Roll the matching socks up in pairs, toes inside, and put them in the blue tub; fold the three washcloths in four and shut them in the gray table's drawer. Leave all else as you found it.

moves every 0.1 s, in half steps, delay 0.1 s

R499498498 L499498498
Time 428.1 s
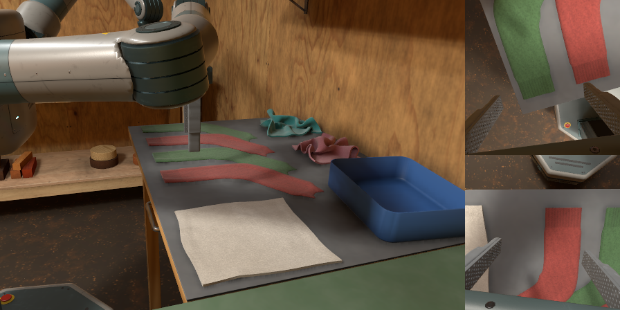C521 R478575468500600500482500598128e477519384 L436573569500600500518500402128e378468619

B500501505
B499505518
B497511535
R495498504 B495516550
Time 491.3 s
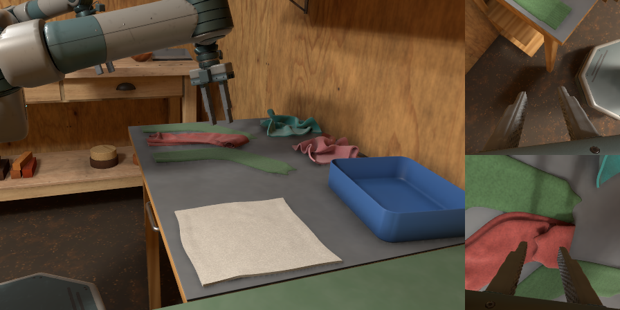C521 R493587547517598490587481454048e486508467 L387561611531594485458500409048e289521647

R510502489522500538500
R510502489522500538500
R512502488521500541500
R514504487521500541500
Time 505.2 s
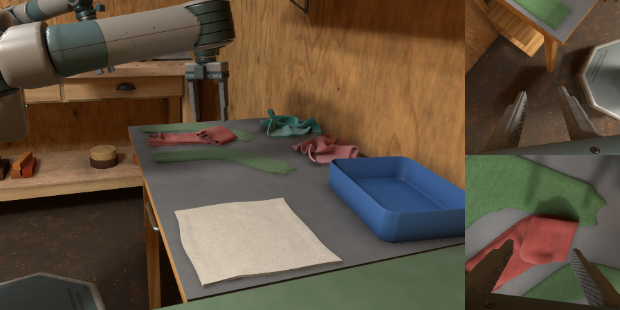C521 R485586550504600498588495453090e488513465 L387561611531594485458500409048e289521647

R514508478514506526500e514532449
hold
hold
hold
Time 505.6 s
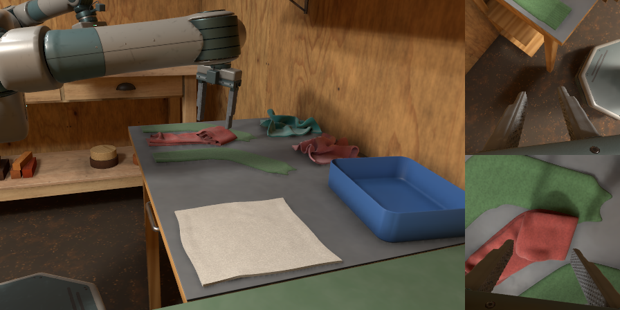C521 R487587547490599505586511451090e490516458 L388561611531594485458500409048e289522647

hold
hold
R501514502499502498514
R503528507498504496528
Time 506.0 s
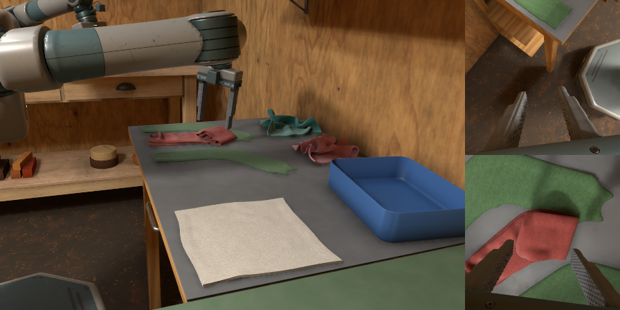C521 R487587547490599505586511451090e490516458 L387561611531594485458500409048e289522647

R505538511497506495500
R507538510497508493500
R505534506
R503532503498506496500
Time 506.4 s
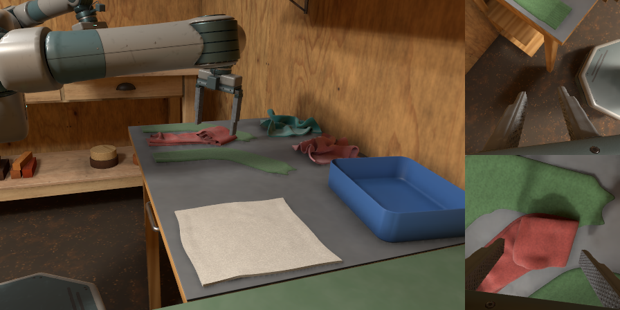C521 R488593549493600504585508448118e489519462 L387562611531594485458500409048e289522647

R503528501
R502524499
R504518498502502499500
R504510498503502501493
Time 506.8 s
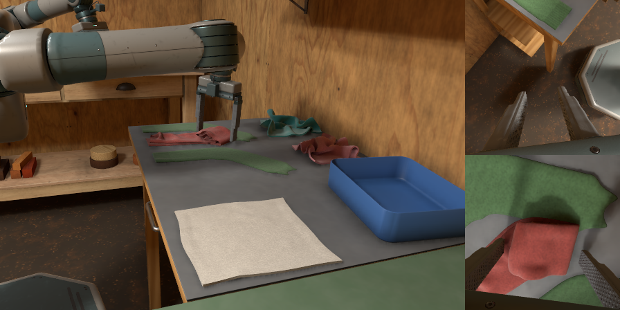C521 R489598550494600504584507446118e489521462 L387561611531594485458500409048e289522647

R504506498
R504502498502500504493
R504500498502500504500
R505498497502500504493
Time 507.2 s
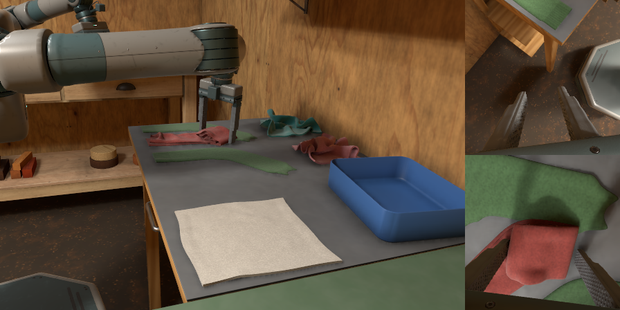C521 R489599550493600505583508445104e490522462 L387561611531594485458500409048e289522647

R506498495
R506498495503500503492
R506498495
R508498494503500503492
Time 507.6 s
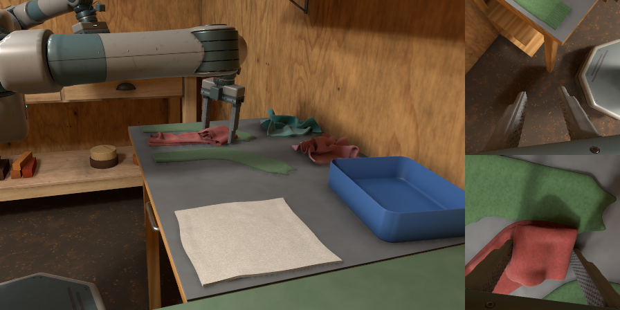C521 R490599549491599506583510445089e490523461 L387561611531594485458500409048e289522647

R508498494502500504500
R509498491502500504492
R509498491502500504500
R510498489503500503493
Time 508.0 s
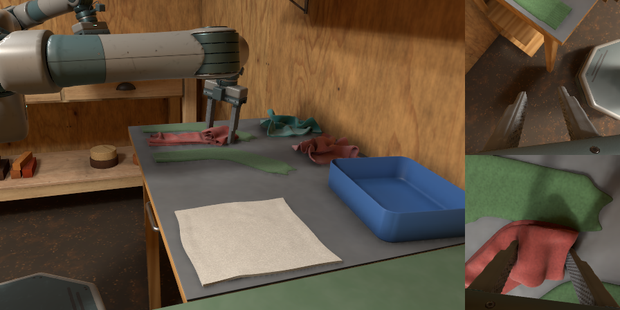C521 R492599549489599507583513446073e490524459 L387561611531594485458500409048e289522647

R510498489
R512498488503500503492
R512498488502500504500
R512498488502500504493
